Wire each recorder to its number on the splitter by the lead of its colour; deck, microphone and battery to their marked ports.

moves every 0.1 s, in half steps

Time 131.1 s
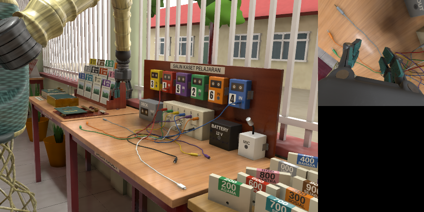C511 R449564655500600499594500465060e452428564

R401550501500472502500
R401550501500472500500
R401552503502470500500
R401552503502470500500
R401552503500470502500e463530538
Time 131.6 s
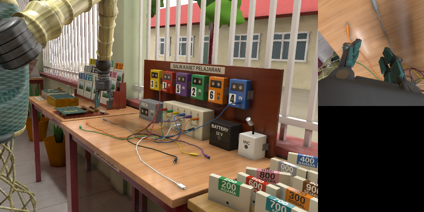C511 R420579656500600500600500495060e441434575

R405552501500472502500e465534538
R409552500500472500500e461532536
R419548499500474500500
R443536499500482500500
R467522499502490502500
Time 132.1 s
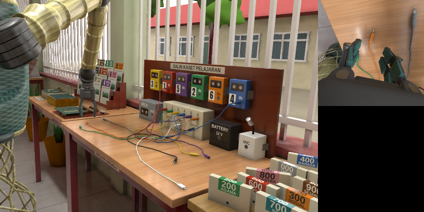C511 R399592656500600499598500518060e431442584

R486510498
R496502499500498500500
hold
hold
R502510500500500500466
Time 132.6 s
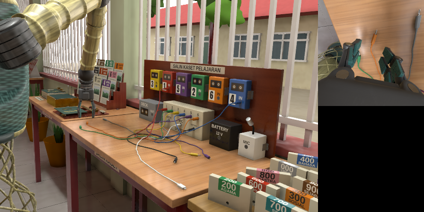C511 R398592656500600500598500519060e429443585

R502522500
R502536502500502500500e514532510
R503544504e526546512
R502540502
R502528500
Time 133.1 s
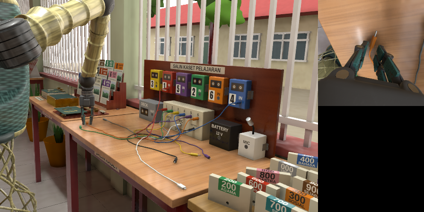C511 R399602656500600499598500518026e433451588

R498516500
R498508500
hold
R502502500500500500474
hold
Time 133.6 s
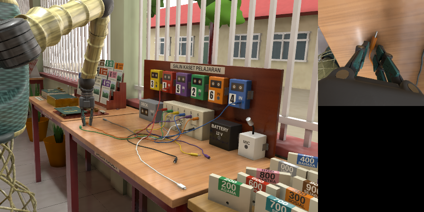C511 R399604657500600500598500518015e432453589

hold
hold
hold
hold
R500488498
R504470497500502500500
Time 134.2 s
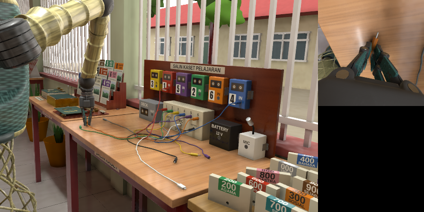C511 R399602656500600500598500518010e432452588

R515444492500508500500
R530428483500514500500
R556434469500518502500e541442453
R578452453500518502500e556452447
R589464448498518500500e556458447
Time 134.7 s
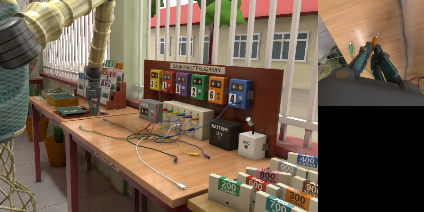C511 R413587648500600501600500504010e440438578

R593470445498520500500e552460445
R593472445498520500500e552464445
R593472445500518498500e550466444
R593470447500518498500
R593472445498518500500
